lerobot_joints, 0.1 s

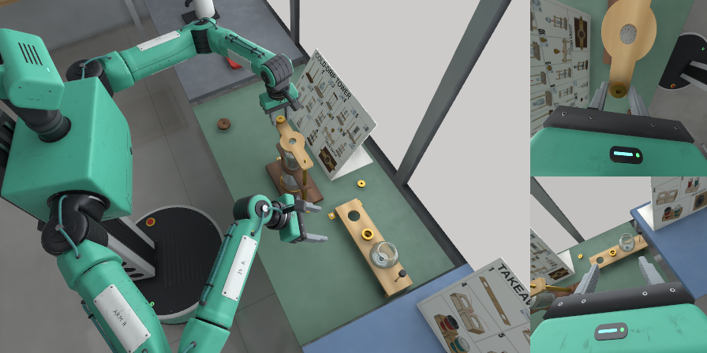R joints 90 60 -88 122 43 -72 -108, 645 -285 348, 76 -6 -64, -7 -100 1, 74. L joints 82 29 -73 92 83 -102 165, 622 116 303, 0 -2 -100, -97 -23 0, 39. Torso joints 639. Base. Camera 514 -610 1215, 2 50 -87, 98 -18 -8
{"right_j1.pos": 89.5, "right_j2.pos": 60.2, "right_j3.pos": -88.4, "right_j4.pos": 121.5, "right_j5.pos": 43.2, "right_j6.pos": -72.3, "right_j7.pos": -107.8, "right_grip.pos": 67, "left_j1.pos": 81.7, "left_j2.pos": 28.9, "left_j3.pos": -73.1, "left_j4.pos": 92.2, "left_j5.pos": 83.2, "left_j6.pos": -102.1, "left_j7.pos": 164.9, "left_grip.pos": 36, "t1.pos": 638.9, "forward.pos": 0.0, "left.pos": 0.0, "turn_left.pos": 0.0}

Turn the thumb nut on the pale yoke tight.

{"right_j1.pos": 89.5, "right_j2.pos": 60.2, "right_j3.pos": -88.5, "right_j4.pos": 121.5, "right_j5.pos": 43.2, "right_j6.pos": -72.3, "right_j7.pos": -107.8, "right_grip.pos": 67, "left_j1.pos": 81.7, "left_j2.pos": 28.8, "left_j3.pos": -73.1, "left_j4.pos": 92.0, "left_j5.pos": 83.2, "left_j6.pos": -102.2, "left_j7.pos": 164.9, "left_grip.pos": 16, "t1.pos": 638.8, "forward.pos": 0.0, "left.pos": -0.1, "turn_left.pos": 0.0}
